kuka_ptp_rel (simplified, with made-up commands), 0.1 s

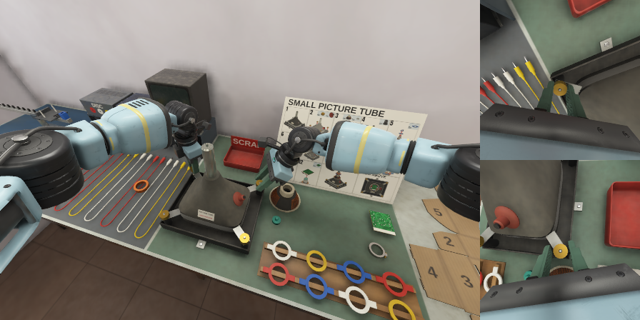R joints 110 27 -102 75 -66 53 -54, 585 -69 71, -1 52 -86, 100 1 -1, 33. L joints 113 15 -103 49 -84 77 161, 656 162 72, 0 0 -100, -81 -59 0, 24. Torso joints 405. Base. Head 0 44. Camera 196 -1 554, 72 0 -70, -1 -100 0

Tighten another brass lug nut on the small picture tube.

R: PTP_REL {A1 3.26, A2 -4.73, A3 -3.85, A4 -1.63, A5 -3.53, A6 4.98, A7 4.74}
R: GRIP(39.9)
L: PTP_REL {A1 0.00, A2 -0.10, A3 -0.01, A4 -0.08, A5 -0.01, A6 0.03, A7 0.03}
L: GRIP(18.5)
